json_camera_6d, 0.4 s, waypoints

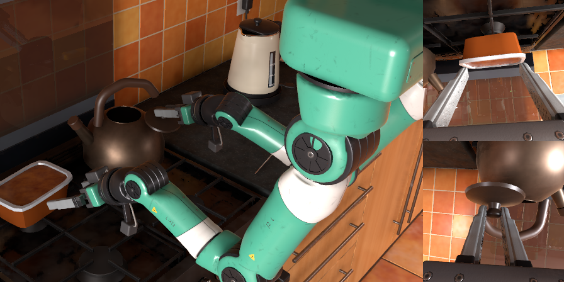R -110 -71 1543, -64 -4 77, -74 31 -60, 21. L -284 108 1328, -70 15 70, -62 37 -69, 80. Base. Camera 920, 7 -85 -52
{"right": {"position": [-0.110, -0.071, 1.543], "rotation": [0.215, 0.951, 0.223, -0.738, 0.307, -0.600], "gripper": 0.021}, "left": {"position": [-0.284, 0.108, 1.328], "rotation": [0.366, 0.915, 0.168, -0.616, 0.373, -0.694], "gripper": 0.080}, "base": [0.000, 0.000, 0.000]}

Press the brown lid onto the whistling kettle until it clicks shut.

{"right": {"position": [-0.160, -0.072, 1.511], "rotation": [0.206, 0.948, 0.241, -0.733, 0.313, -0.604], "gripper": 0.000}, "left": {"position": [-0.284, 0.108, 1.328], "rotation": [0.366, 0.915, 0.167, -0.617, 0.373, -0.693], "gripper": 0.080}, "base": [0.000, 0.000, 0.000]}
